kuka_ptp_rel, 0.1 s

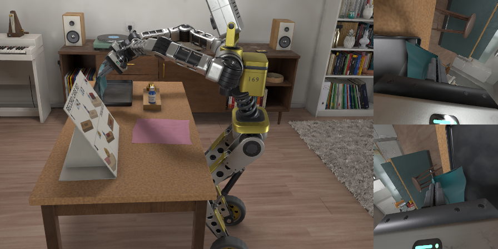R joints 101 39 -109 67 -94 34 -67, 714 -257 164, 76 17 -63, -62 -13 -77, 2. L joints 106 -13 -121 49 -107 62 -5, 667 -45 165, 76 17 -63, 62 12 77, 2. Torso joints 334. Base. Camera 99 1614 691, 7 -91 -42, -99 -10 5

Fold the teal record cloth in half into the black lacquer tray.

R: PTP_REL {A1 -1.79, A2 -0.67, A3 -0.16, A4 -1.42, A5 0.04, A6 -1.65, A7 -0.51}
R: GRIP(3.7)
L: PTP_REL {A1 -2.64, A2 -0.17, A3 1.27, A4 -1.25, A5 -3.02, A6 -0.09, A7 0.27}
L: GRIP(1.8)
SET_torso({t1 1.0})
